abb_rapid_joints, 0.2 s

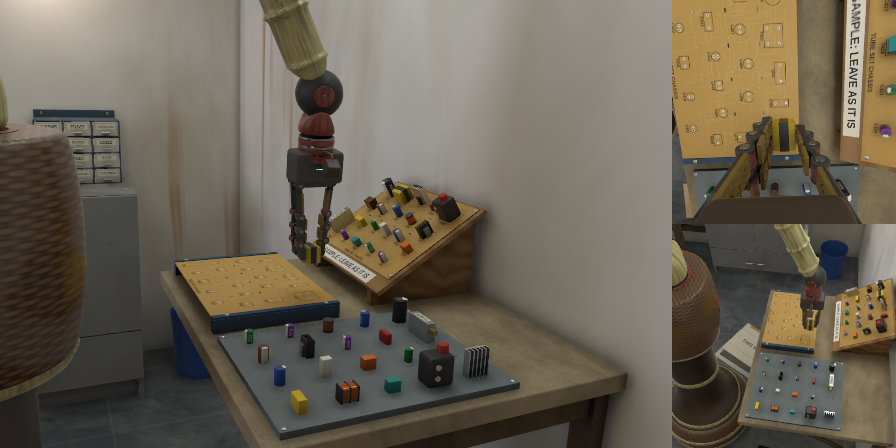R joints 17 30 42 82 13 26 -101, 576 -141 107, 4 9 -100, 95 -31 1, 29. Torso joints 413. Camera -152 -984 412, 67 71 -23, 73 -68 4
MoveAbsJ [17.2,29.7,41.8,82.4,12.6,25.8,-100.7], vmax, fine, tool0;
g_MoveTo 28.9;
Set_torso [412.7];

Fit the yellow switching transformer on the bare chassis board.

MoveAbsJ [11.0,30.0,42.6,83.0,14.1,23.7,-95.9], vmax, fine, tool0;
g_MoveTo 19.6;
